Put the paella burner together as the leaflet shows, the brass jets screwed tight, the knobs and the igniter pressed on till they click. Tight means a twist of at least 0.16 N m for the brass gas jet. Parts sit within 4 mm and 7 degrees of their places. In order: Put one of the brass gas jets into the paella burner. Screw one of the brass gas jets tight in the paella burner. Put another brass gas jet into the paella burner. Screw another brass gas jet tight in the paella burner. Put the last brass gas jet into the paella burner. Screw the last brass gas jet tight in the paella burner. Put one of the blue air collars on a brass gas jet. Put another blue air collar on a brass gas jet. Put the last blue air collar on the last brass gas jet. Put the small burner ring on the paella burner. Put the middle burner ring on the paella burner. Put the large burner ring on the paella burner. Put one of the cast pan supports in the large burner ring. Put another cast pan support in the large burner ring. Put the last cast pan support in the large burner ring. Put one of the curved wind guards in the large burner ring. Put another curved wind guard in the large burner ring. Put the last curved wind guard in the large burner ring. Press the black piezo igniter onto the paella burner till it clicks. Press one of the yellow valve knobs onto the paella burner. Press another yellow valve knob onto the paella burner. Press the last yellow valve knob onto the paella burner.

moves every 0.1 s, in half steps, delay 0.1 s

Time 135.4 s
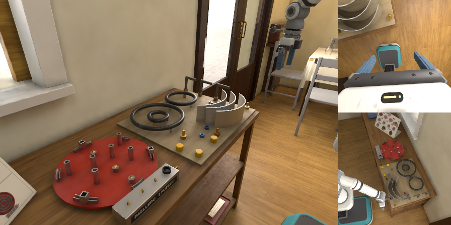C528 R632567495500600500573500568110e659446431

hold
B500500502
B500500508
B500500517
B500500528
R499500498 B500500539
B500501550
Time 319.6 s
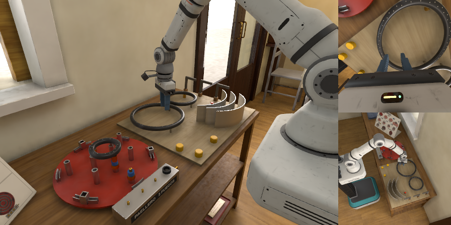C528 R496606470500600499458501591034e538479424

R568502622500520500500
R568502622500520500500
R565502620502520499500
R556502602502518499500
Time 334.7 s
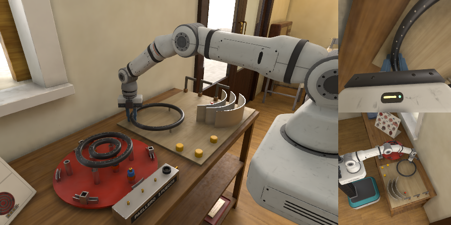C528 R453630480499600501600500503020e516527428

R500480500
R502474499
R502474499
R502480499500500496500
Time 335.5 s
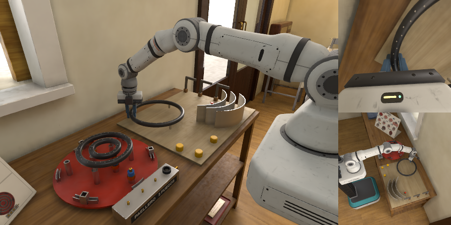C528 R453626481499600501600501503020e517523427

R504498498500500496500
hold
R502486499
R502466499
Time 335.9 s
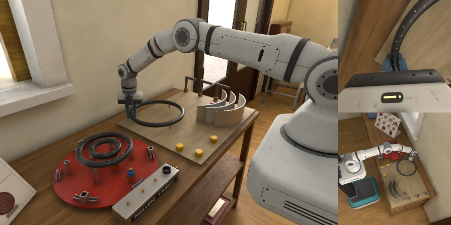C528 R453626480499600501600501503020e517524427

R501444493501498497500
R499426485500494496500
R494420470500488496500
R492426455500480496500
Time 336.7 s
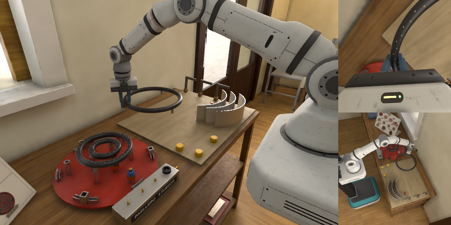C528 R450604463499600501596500529020e517501418

R496492360500436496500
R503496356500434496500
R513496358500430496500
R520494359500428496500
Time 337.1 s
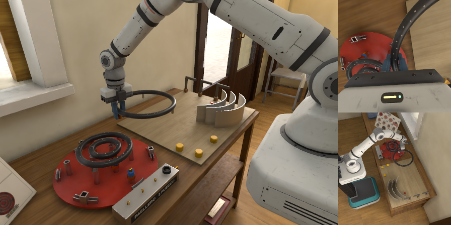C528 R449603435499600501572500570020e516488404

R526496365500426496500
R532496373500426496500
R535496385499426498500
R539496397499426498500
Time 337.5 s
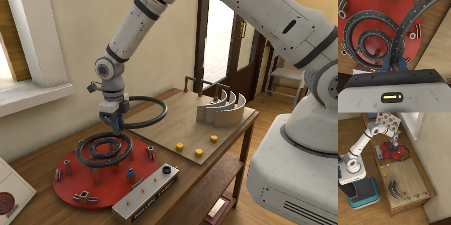C528 R455603407501600499525500597020e517479389

R540496409502424499500
R539496421502424499500
R536494432502426499500
R532496442502428499500
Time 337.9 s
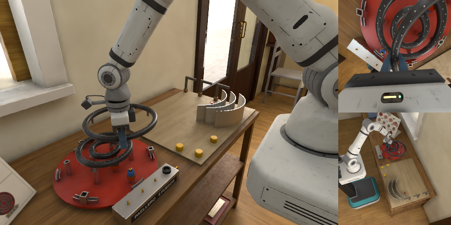C528 R463603388501600499469502595020e519472379

R526498456501434502500
R518500469501444502500
R511508481501458502500
R505524487501470502500
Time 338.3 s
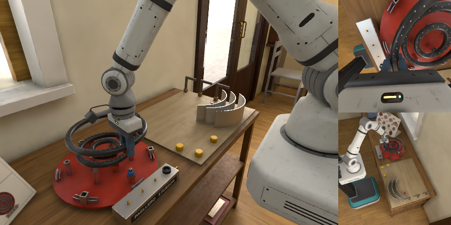C528 R468603380502600499430503571020e521469374

R503536492501482502500
R501540497504492503500
R501530502504498503500
R501514502
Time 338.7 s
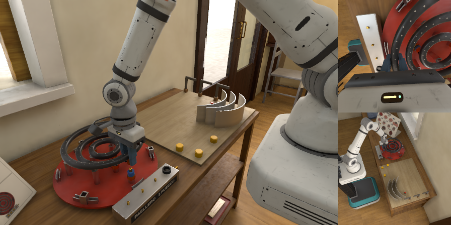C528 R469611378503600499422503562020e517473373

R501500502502500504500
R500496500503500505500
R500496500503500507500
hold
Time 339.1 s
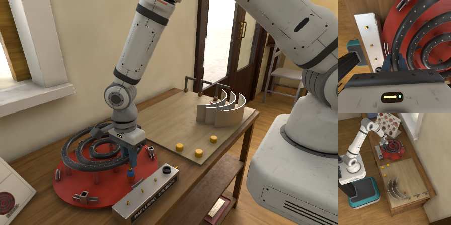C528 R469612378502600499422502562020e516474373

hold
hold
hold
R498498501503500505500
R498500501
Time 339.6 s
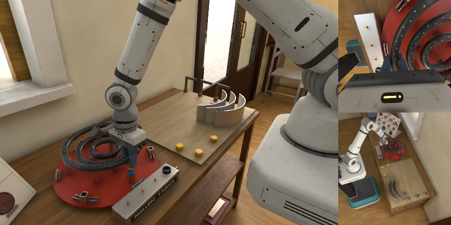C528 R469612378501600499422501562020e516474373

R498504501503500505500
R498508501503500505500
R498508501
R498506501
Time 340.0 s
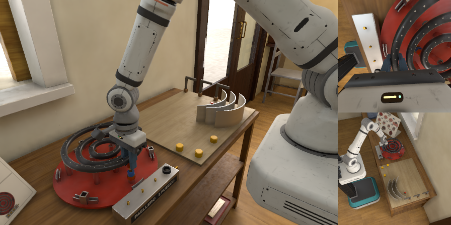C528 R468614378499600499422499562020e516475373

R500506500
R500508500
R500508500
R498506501
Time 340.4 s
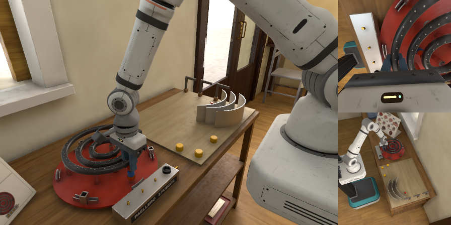C528 R468616378499600499422499562020e515476373

R498506501504500505500
R501506502
R500506500
R500504500501500502500
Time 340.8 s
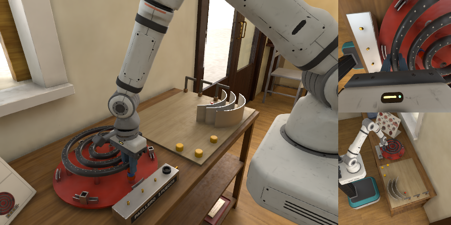C528 R468618378498600500422498562020e514477373

hold
R500496500
hold
hold
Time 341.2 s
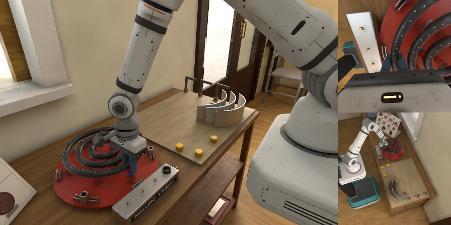C528 R468618378498600500422499562020e513478373

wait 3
R499500503500500500515
R499500503500500500505
hold
hold
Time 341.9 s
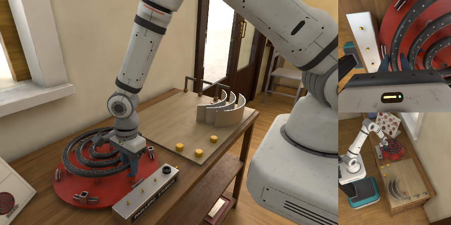C528 R468618378499600499422500562033e513478373

hold
hold
hold
hold
R500474500
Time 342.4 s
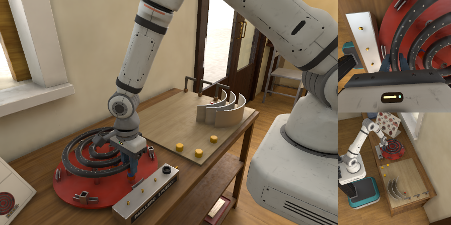C528 R468618378498600500422499562025e513478373

R502448499
R504428503500502500500
R510426511500504500503
R518440529500508500500
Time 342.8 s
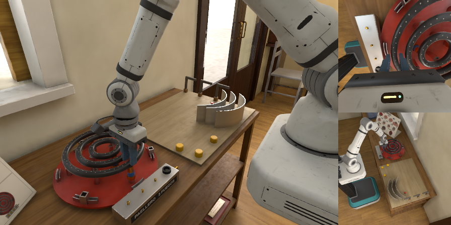C528 R468607379498600500422499563025e518472373

R532460547500512500500
R549480574500520500500
R561490597500528500500
R573492614500532500500
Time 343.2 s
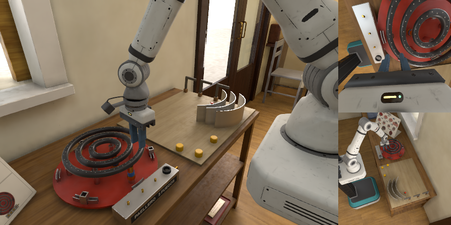C528 R476600391497600500430498571028e527464378

R576494619500532500500
R577494618500532500500
R577494618502534499500
R576492621502534499500
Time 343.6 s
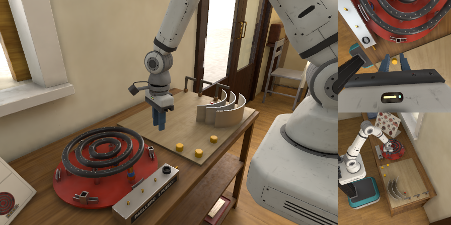C528 R492599415497600500448499586028e535461392

R576492621502534499500
R576494621500534500500
R576494621501534502500
R576494621501532502500
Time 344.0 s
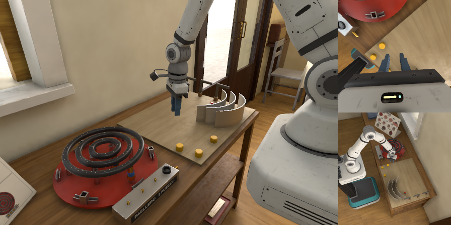C528 R507597440497600500471499596028e545460405

R576492621502532499500
R575494622502534499500
R575494622500534500500
R576494621500532500500
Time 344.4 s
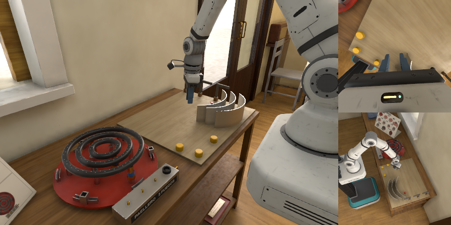C528 R523596465496600501494498600028e555462417

R576494621500532500500
R576494621502534499500
R576494621502534499500
R576494621501534502500
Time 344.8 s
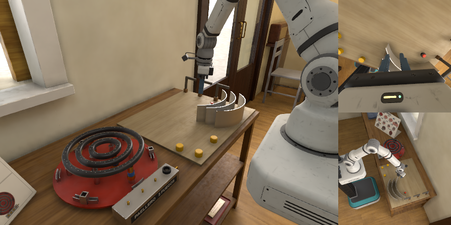C528 R539594490496600502518499598028e564467429

R576494621501532502500
R576494621500532500500
R574494620500534500500
R574494620500534500500
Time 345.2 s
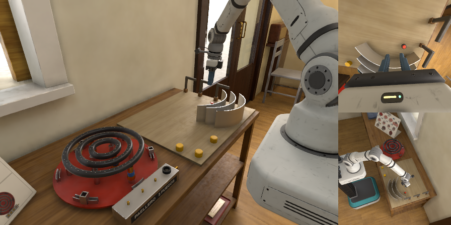C528 R554593515496600502540500591028e573476441

R574494615501532502500
R562498596501526502500
R547502575502520499500
R527512547502512499500
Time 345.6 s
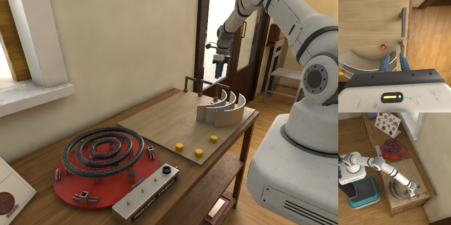C528 R568592537495600502559501581028e581491452

R514522524502506499500
R504518509
hold
hold
